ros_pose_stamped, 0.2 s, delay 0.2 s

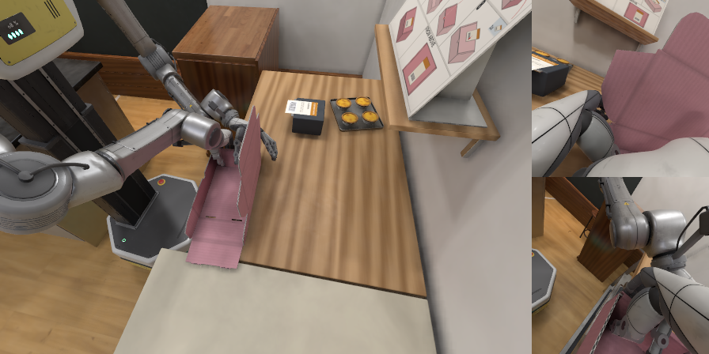R 505 39 843, 8 -6 -100, -17 98 -7, 19, tips 15 28 134, 24 63 135, 6 63 134, -11 62 132. L 621 33 883, 34 -80 -49, -93 -37 -3, 104, tips 9 6 133, 25 -114 134, 6 -113 135, -12 -114 131. Base. Camera 812 -436 1478, -18 55 -81, 96 27 -3
right_pose: {position: {x: 0.5054, y: 0.0388, z: 0.8427}, orientation: {x: -0.087, y: 0.995, z: -0.032, w: 0.037}}
right_gripper: {position: 0.0191}
right_thumb: {thumb_x: 0.0148, thumb_y: 0.0277, thumb_z: 0.1338}
right_index: {index_x: 0.0238, index_y: 0.0630, index_z: 0.1351}
right_middle: {middle_x: 0.0063, middle_y: 0.0630, middle_z: 0.1342}
right_ring: {ring_x: -0.0111, ring_y: 0.0620, ring_z: 0.1316}
left_pose: {position: {x: 0.6215, y: 0.0333, z: 0.8829}, orientation: {x: 0.709, y: -0.490, z: 0.428, w: 0.271}}
left_gripper: {position: 0.1037}
left_thumb: {thumb_x: 0.0093, thumb_y: 0.0064, thumb_z: 0.1331}
left_index: {index_x: 0.0248, index_y: -0.1144, index_z: 0.1341}
left_middle: {middle_x: 0.0064, middle_y: -0.1130, middle_z: 0.1353}
left_ring: {ring_x: -0.0115, ring_y: -0.1136, ring_z: 0.1311}
base: {forward: 0.0000, left: 0.0000, turn_left: 0.000}

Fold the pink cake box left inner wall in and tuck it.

right_pose: {position: {x: 0.5057, y: 0.0387, z: 0.8431}, orientation: {x: -0.086, y: 0.995, z: -0.036, w: 0.038}}
right_gripper: {position: 0.0000}
right_thumb: {thumb_x: 0.0173, thumb_y: 0.0624, thumb_z: 0.1214}
right_index: {index_x: 0.0218, index_y: 0.0410, index_z: 0.1261}
right_middle: {middle_x: 0.0063, middle_y: 0.0529, middle_z: 0.1302}
right_ring: {ring_x: -0.0111, ring_y: 0.0556, ring_z: 0.1288}
left_pose: {position: {x: 0.6214, y: 0.0335, z: 0.8827}, orientation: {x: 0.709, y: -0.491, z: 0.428, w: 0.270}}
left_thumb: {thumb_x: 0.0097, thumb_y: 0.0054, thumb_z: 0.1336}
left_index: {index_x: 0.0258, index_y: -0.1184, index_z: 0.1321}
left_middle: {middle_x: 0.0064, middle_y: -0.1131, middle_z: 0.1353}
left_ring: {ring_x: -0.0115, ring_y: -0.1139, ring_z: 0.1309}
